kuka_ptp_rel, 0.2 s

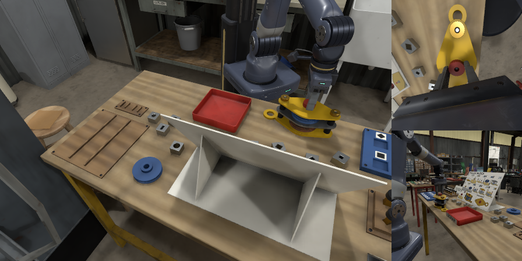R joints 13 22 87 0 71 -66, 469 -95 105, 1 -1 -100, -80 60 -1, 37. Torso joints 380. Camera 916 -630 607, -67 22 -70, 36 93 -6

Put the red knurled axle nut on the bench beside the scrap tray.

PTP_REL {A1 -0.03, A2 0.46, A3 -0.56, A4 0.01, A5 0.69, A6 -25.69}
GRIP(0.8)
